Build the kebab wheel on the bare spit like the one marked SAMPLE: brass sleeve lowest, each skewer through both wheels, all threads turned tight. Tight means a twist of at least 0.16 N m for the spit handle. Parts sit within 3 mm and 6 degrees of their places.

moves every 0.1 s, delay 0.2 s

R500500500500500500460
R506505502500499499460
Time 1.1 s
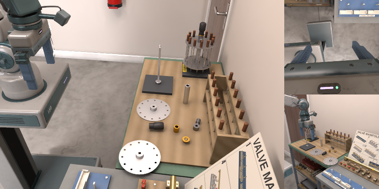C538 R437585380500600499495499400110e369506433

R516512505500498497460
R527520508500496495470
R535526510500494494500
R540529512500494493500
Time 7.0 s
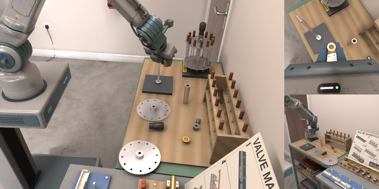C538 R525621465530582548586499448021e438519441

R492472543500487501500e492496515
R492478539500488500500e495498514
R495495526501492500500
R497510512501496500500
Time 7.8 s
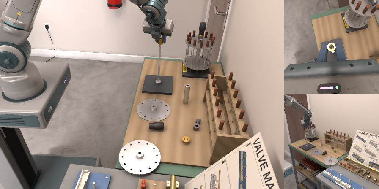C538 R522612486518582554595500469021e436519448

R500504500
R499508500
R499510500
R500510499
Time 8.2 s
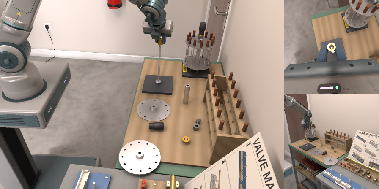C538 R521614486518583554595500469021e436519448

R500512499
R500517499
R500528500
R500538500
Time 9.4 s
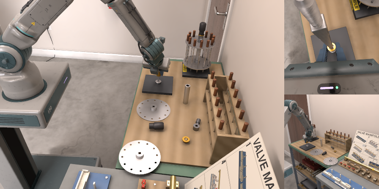C538 R521657486518583553595500469021e459538445

R500507500
hold
hold
R500500500500500500515
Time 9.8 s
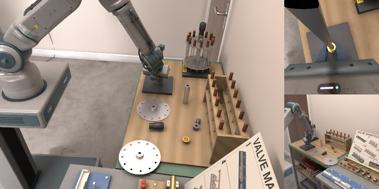C538 R521662486518583553595500469021e461541444

hold
hold
hold
R499498499
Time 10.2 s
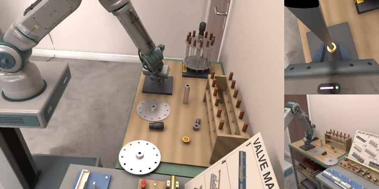C538 R521662486518583553595500469036e462541444

R498490493
R496480485
R494469477
R492465471500500500514
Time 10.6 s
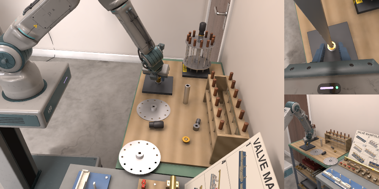C538 R520657483518583553595500469036e459538442

R492477463
R492495456e493494483
R494510452
R494517453
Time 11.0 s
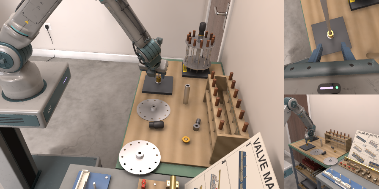C538 R517648468518583553595499469050e452530436

R495520454
R495520456
R496516465
R497511476
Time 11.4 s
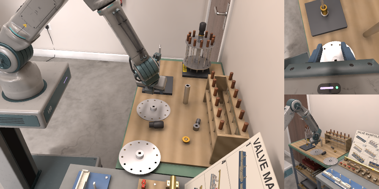C538 R514656448518583554595500469050e455535426

R498505488
hold
R500500500
hold
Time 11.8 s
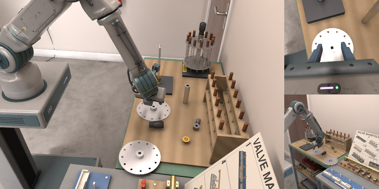C538 R513659441518583554595500469050e456537422

R501502500
R501509500
R500517501e509511499
R500521501e511513498
R500518500e509512496
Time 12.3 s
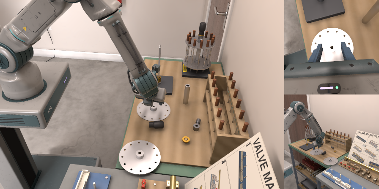C538 R513661441518583553595500469050e458539421

R500511499e505508497
hold
hold
R500500501500500500460
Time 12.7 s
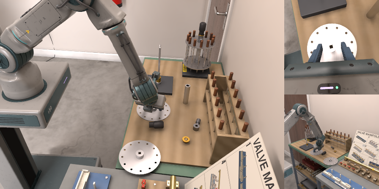C538 R513668441518583554595500469050e461543420

R500500500500500500460
R500500500500500500460
R500499500500500500490
R500499500500500499490
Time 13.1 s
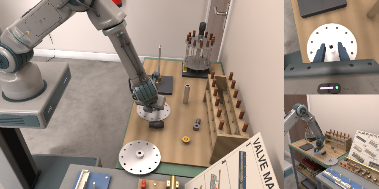C538 R513668442517583554595500469027e461543420

R500499500500500499490
R500500500500500500500
hold
hold
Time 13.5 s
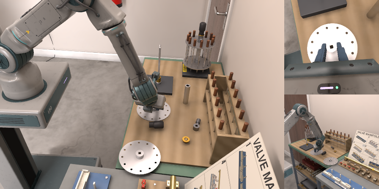C538 R513668442518583554595500469027e461543420

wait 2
R500487500
R500473499
R500458499
R500448500
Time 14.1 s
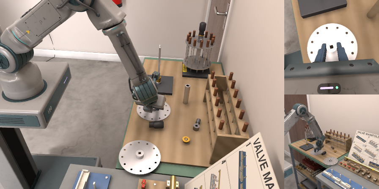C538 R513665442518583553595500469027e458539421

R500444500
R500445500e473472514
R500446500e473475514
R501446501
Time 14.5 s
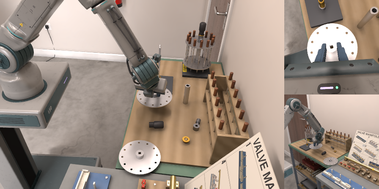C538 R513643441518583553595500469027e446527427

R501446505
R502448511
R503455524
R505463535
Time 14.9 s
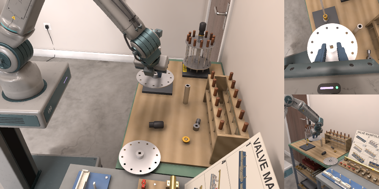C538 R514621443518583553595500468027e435518432

R507476545
R509487550
R509493553
R508496552
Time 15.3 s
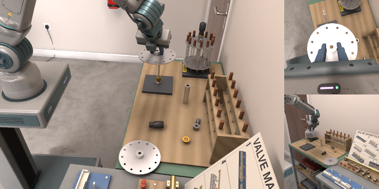C538 R517607459518583553595499468027e430515438

R507500548
R506505542
R504512527
R501516512e509506508
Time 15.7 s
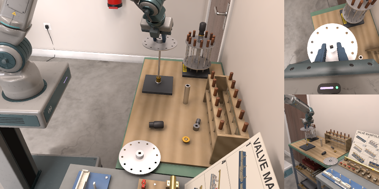C538 R521607480518583553595499468027e433517444

R500511502
R500503500
hold
hold
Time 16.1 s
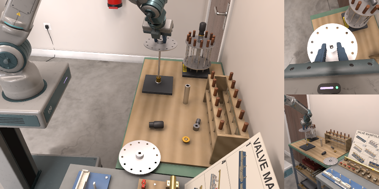C538 R522612486518582554595499469027e436518446

hold
hold
R499503499
R499507500
R499510500
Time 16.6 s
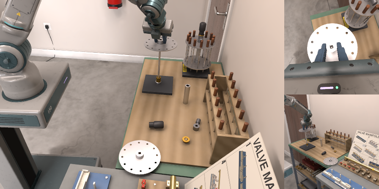C538 R522612486519582554595499468027e436518446

R500510500
R500514499
R500521499
R500534499
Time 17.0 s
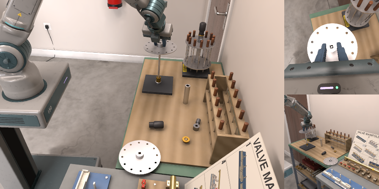C538 R521617486518582554595499469027e438520446

R500543499
R500547500
R500548499
R500546499
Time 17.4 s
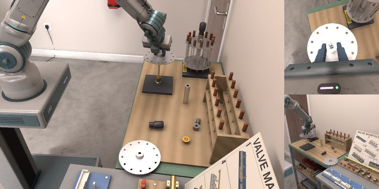C538 R521633486518582554595499469027e448527445

R499540499e522522496
R499528499
R500517500
R500506500
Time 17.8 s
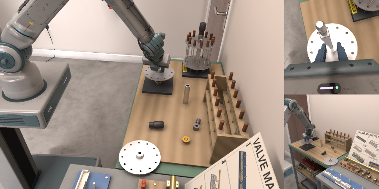C538 R521652486518582554595499469027e457536443

hold
hold
hold
hold
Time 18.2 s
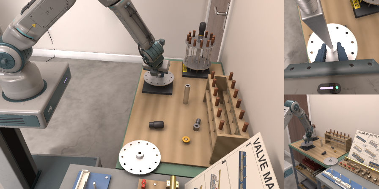C538 R521655486518583553595499469027e458537442

hold
hold
R500499499500500500515
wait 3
R498495497
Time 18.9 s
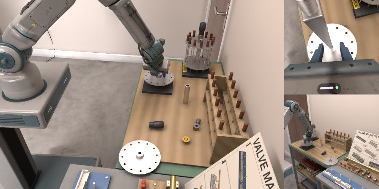C538 R521655486518583553595499469042e458537442

R497485490
R495473481
R494464474
R503466470500500500503
R520477468
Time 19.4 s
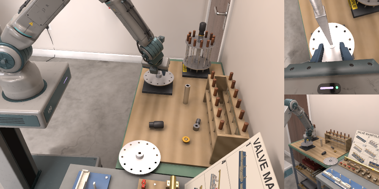C538 R520647480518583553595499469042e451530440

R535490468
R542499470e522521494
R544502472e525526495
R544503473e526529493
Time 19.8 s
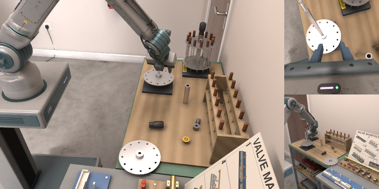C538 R529638467518583553595499469045e454533437

R539503476
R529502482
R517500490
R507500496
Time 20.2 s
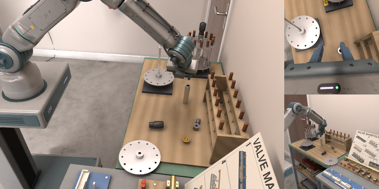C538 R547640456518583553595500469045e464544434

hold
hold
hold
hold
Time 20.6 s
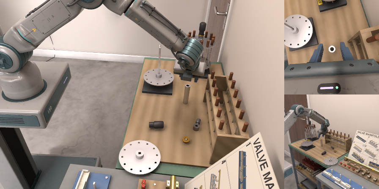C538 R550640454518583553595499469045e465545433

hold
R500500500
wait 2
R500509500
R500517499
R500522499
R500521500
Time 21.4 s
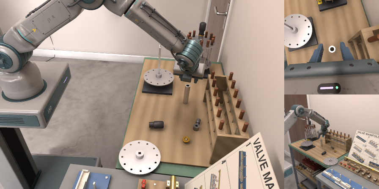C538 R550643454518583553595499468045e466547432

R500520500
R500516500
R500509500
hold
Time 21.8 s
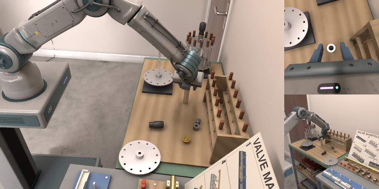C538 R550652454518583553595499469045e468551431

hold
R500500500500500500460
R500500500500500500460
R500500500500500500469
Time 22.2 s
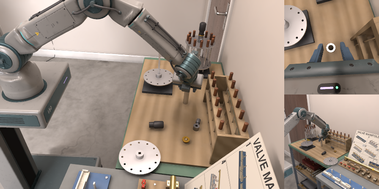C538 R550652454518583553595499469031e469552431

hold
hold
hold
R500486500
R500471500
